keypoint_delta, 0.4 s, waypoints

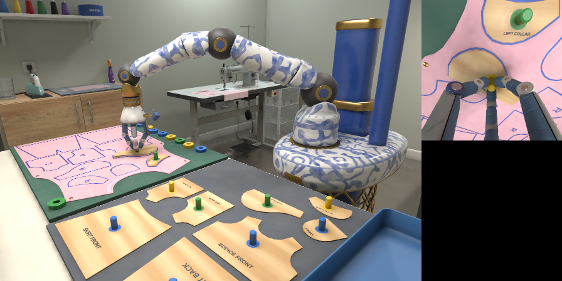R -278 341 986, -1 100 1, -76 0 -65, 10, tips 0 -14 146, 11 6 146, -11 6 146. Base. Camera 386, -1 32 95, 100 3 0

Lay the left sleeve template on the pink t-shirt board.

R500504500508500507492500493t500493500i506504500m494504500
